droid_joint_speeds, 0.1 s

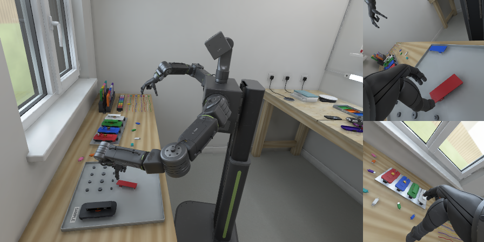R joints 102 72 -91 126 69 -75 56, 481 -266 1082, 0 -1 -100, 100 0 0, 81, tips 13 -11 103, 20 90 104, 5 89 105, -8 34 55, -18 33 50. L joints 50 61 -60 83 110 -74 -83, 476 308 870, 0 0 -100, 5 100 0, 44, tips 13 -11 104, 20 -68 105, 5 -68 105, -8 -34 56, -18 -33 50. Torso joints 738. Base. Camera 167 1076 1525, 6 -91 -42, -99 -10 8

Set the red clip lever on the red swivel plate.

[0.00, 0.00, 0.00, 0.00, 0.00, 0.00, 0.00, 0.01, 0.000, 0.000, 0.000, 0.000, 0.000, 0.000, 0.000, 0.000, 0.000, 0.000, 0.000, 0.000, 0.000, 0.000, 0.000, 0.00, 0.00, 0.00, 0.00, 0.00, 0.00, 0.00, 0.46, 0.000, 0.000, 0.000, 0.000, 0.000, 0.000, 0.000, 0.000, 0.000, 0.000, 0.000, 0.000, 0.000, 0.000, 0.000, 0.000, 0.000, 0.000, 0.00]
